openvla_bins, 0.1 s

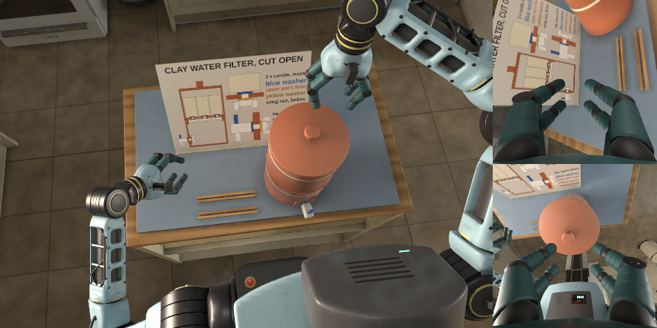R 170 -133 726, -3 50 87, 100 3 2, 50, tips 19 -33 131, 19 33 131, -19 33 131, -19 -33 131. L -184 13 967, 51 -31 80, 12 95 29, 27, tips 19 22 131, 19 -22 131, -19 -22 131, -19 22 131. Base. Camera 1941, 0 -32 -95

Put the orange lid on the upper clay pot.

128 128 128 128 128 128 114 128 128 128 128 128 128 128 128 128 128 128 128 128 128 128 128 128 128 62 128 128 128 128 128 128 128 128 128 128 128 128 128 128 128
